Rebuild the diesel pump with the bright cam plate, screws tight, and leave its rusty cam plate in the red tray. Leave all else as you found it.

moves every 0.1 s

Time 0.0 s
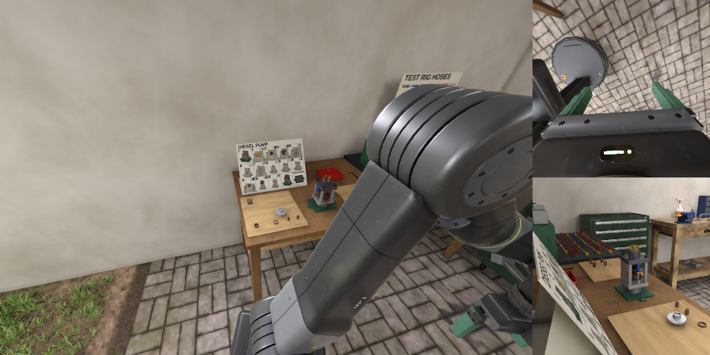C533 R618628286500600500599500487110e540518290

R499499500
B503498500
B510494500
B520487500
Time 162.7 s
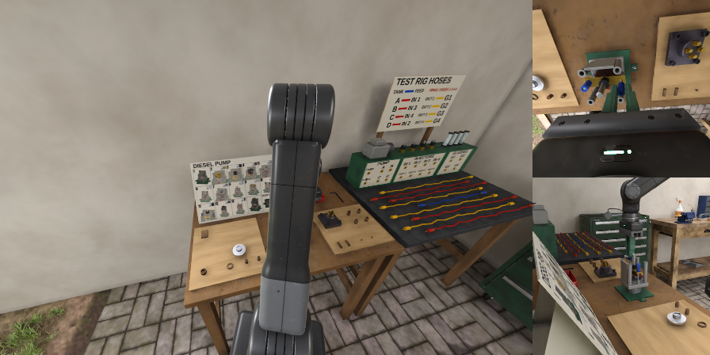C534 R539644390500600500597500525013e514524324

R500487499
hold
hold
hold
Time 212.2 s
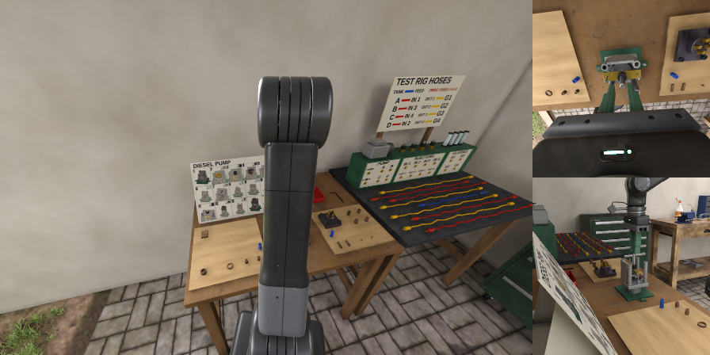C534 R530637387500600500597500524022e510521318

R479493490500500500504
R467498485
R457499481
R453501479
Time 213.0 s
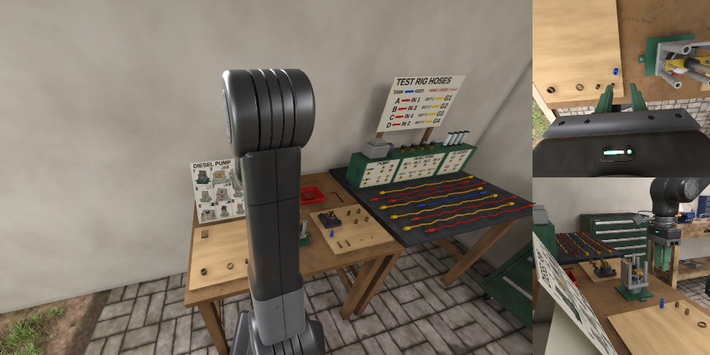C533 R497639376501600500597499524030e500513311

R487543494
R495539497
R499530499
R500520499
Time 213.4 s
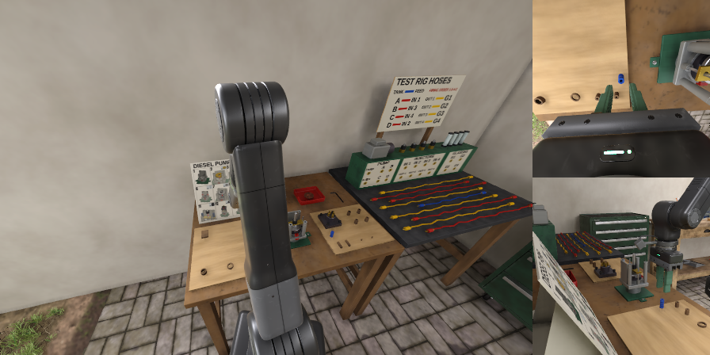C533 R495655375501600500597499524030e495518324

R501512499
R501505499
hold
hold
R500504499
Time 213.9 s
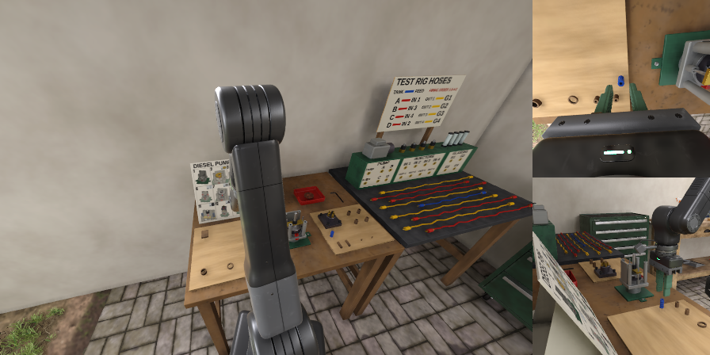C533 R495657375500600500597500524030e494519327

R501510498
R501516498
R501519499
R500516500
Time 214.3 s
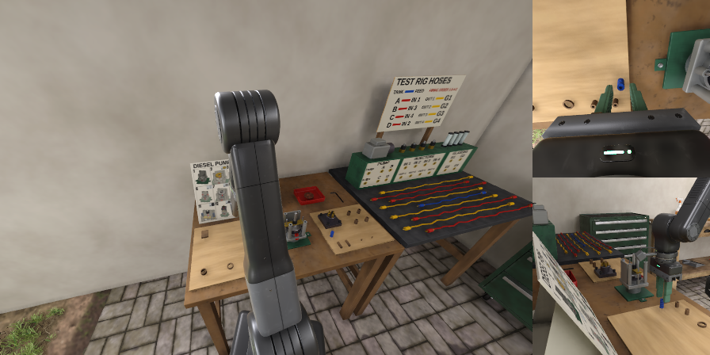C533 R495663374500600500597500524030e492522334

R500510499
R500504499
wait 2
R501499499500500500470
hold
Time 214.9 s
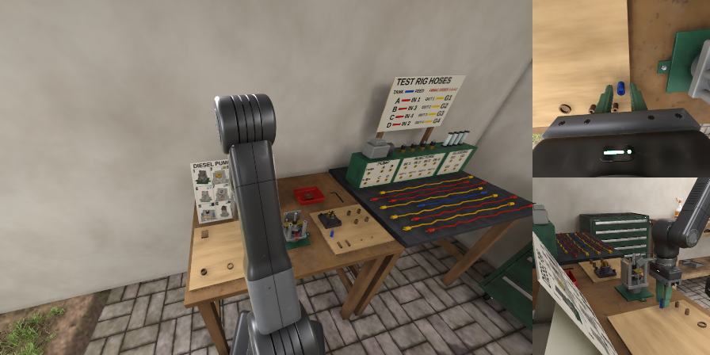C533 R495667374500600500597500524030e491524336

hold
hold
hold
hold
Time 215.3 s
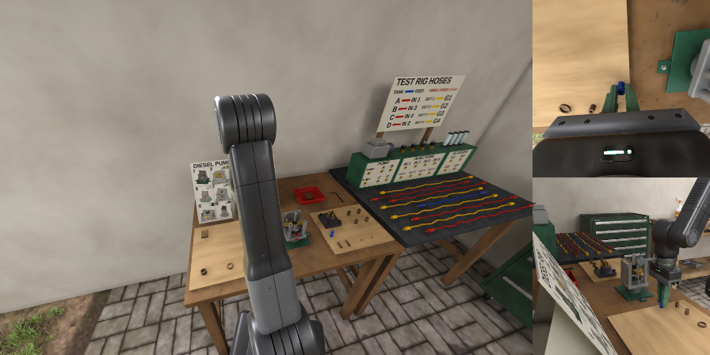C533 R495667374500600500597500524013e491524336

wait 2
R500495499
R500488499
R500477499
R500468499
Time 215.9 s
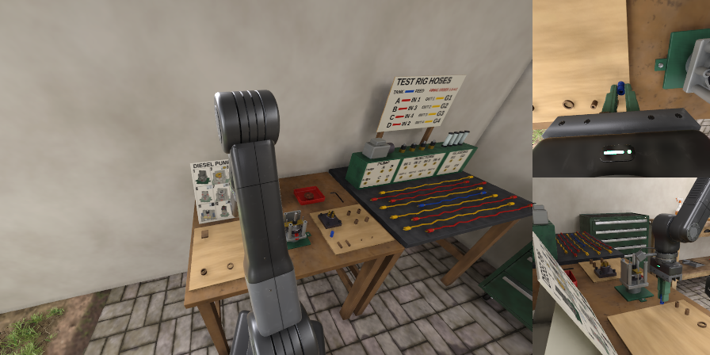C533 R495661374500600500597500524013e493521331

R501459500
R502454501
R508455503
R516460507
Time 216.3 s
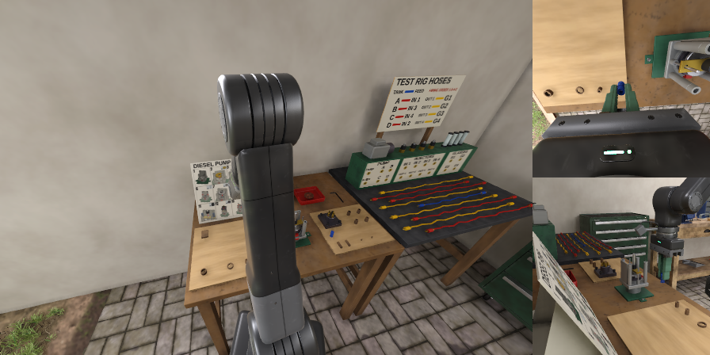C533 R497642375500600500597500524013e499514314

R527471513
R536482518500500500500
R539492520
R537499519
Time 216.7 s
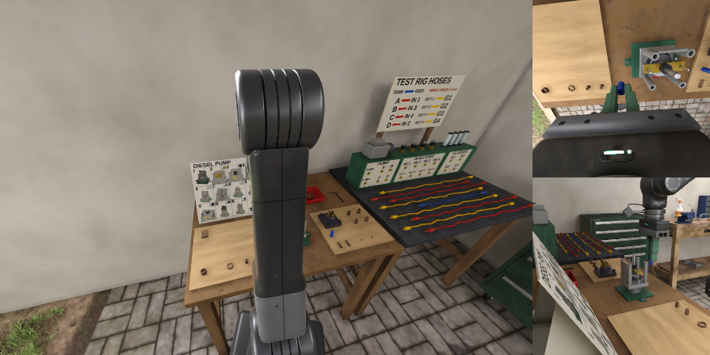C533 R511633382500600500597500524013e504513313

R531501515
R524501512
R516500508
R509500504
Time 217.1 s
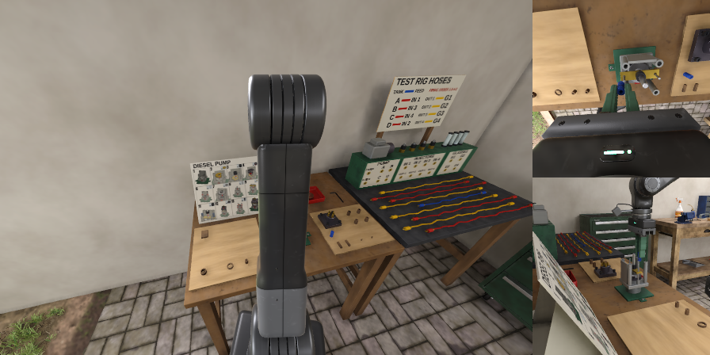C533 R522633388500600500597500524013e507515319

R504500501
hold
hold
hold
R500503499
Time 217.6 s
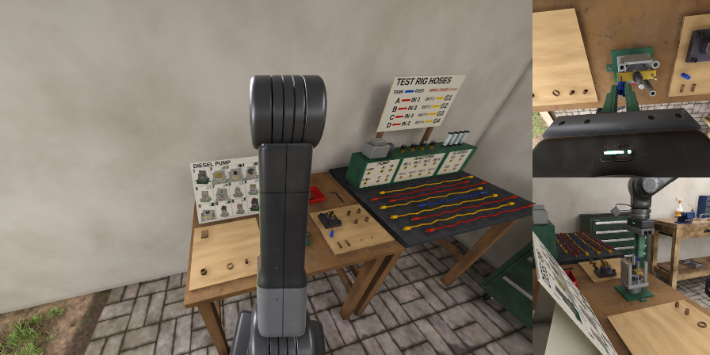C533 R523634388500600500597500524013e507515319

R500506498
R500508498
R500508499
R500507499
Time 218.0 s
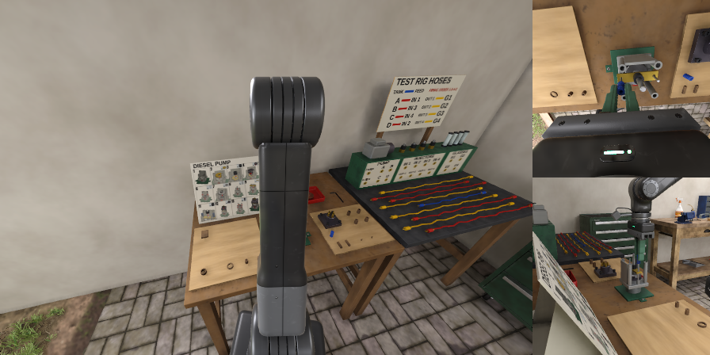C533 R523637388500600500597500524013e507516321

R500506499
hold
hold
hold
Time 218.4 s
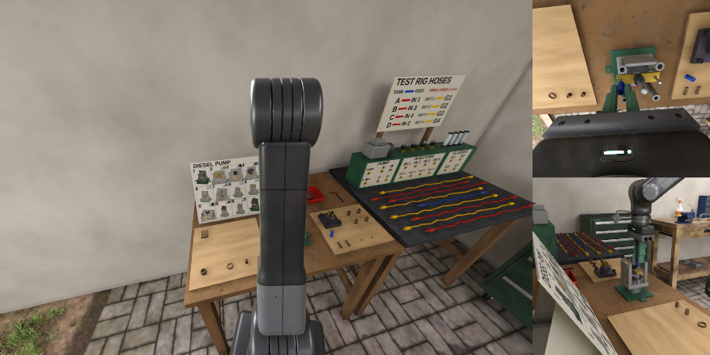C533 R523639388500600500597500524013e507516322

R500503499
R500507499
R500509500
R500510500
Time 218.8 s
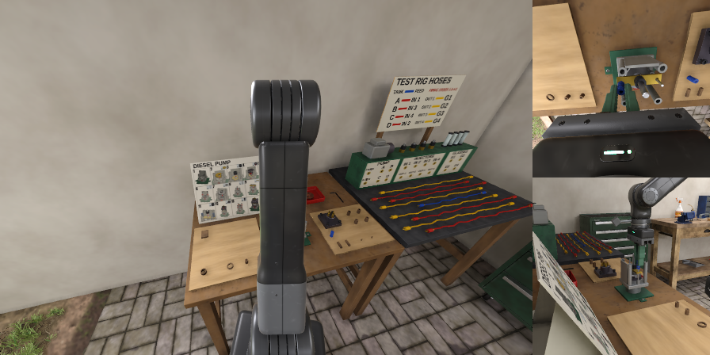C533 R523642388500600500597500524013e507517325

R500509499
R500506499500500500514
R500502499500500500509
hold
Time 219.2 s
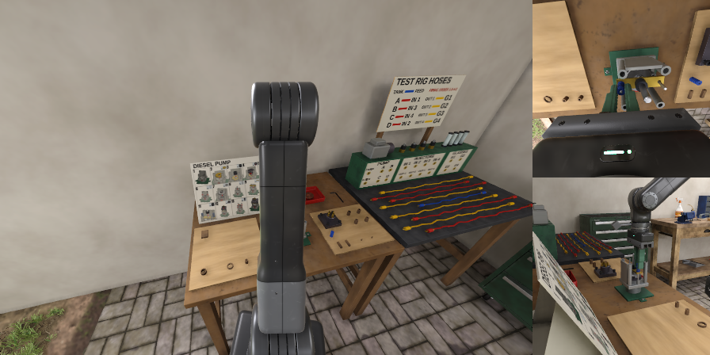C533 R523644388500600500597500524013e507518327

hold
hold
hold
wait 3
R500499499
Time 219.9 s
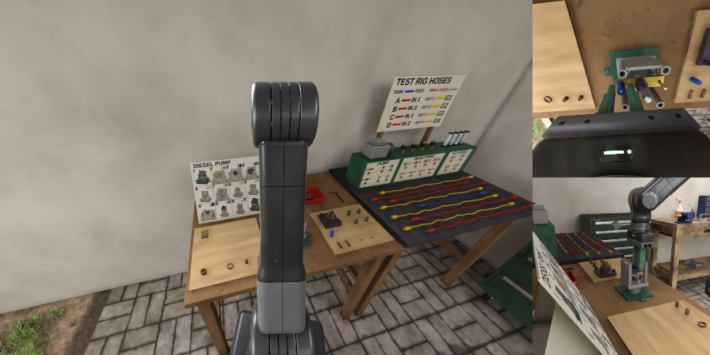C533 R523644388500600500597500524022e507518327

R500494499
R500487499
R500477499
R501471499
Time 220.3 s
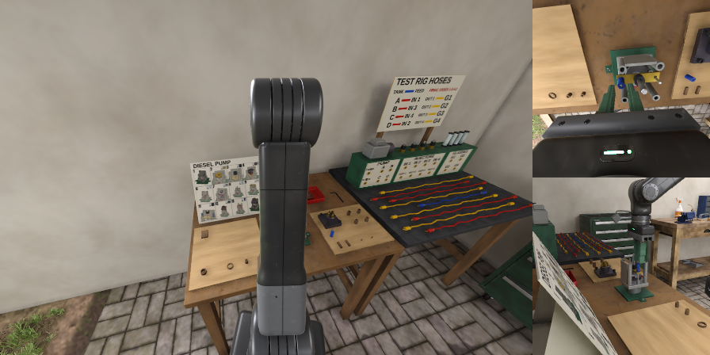C533 R523637388500600500597500524022e507516322

R503474499
R507481500500500500505
R518489501
R529496501500500500503
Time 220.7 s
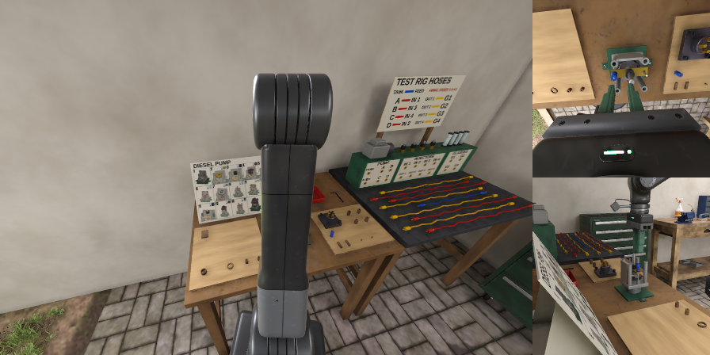C533 R529630388500600500597500524022e509514317

R541500502
R549500503500500500505
R551500503
R552500502500500499504
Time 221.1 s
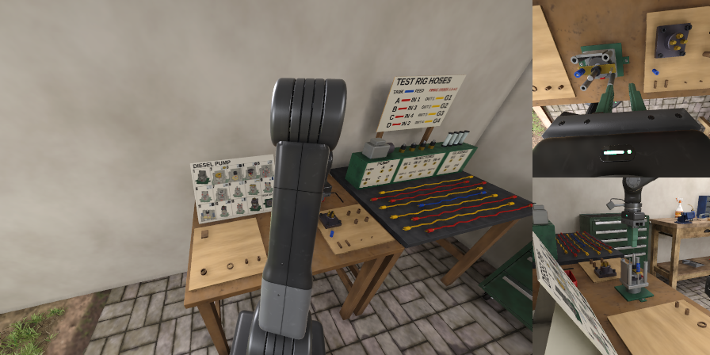C534 R546636387499600500597501525027e515522319

R552503502
R550507502
R544517502
R536529502
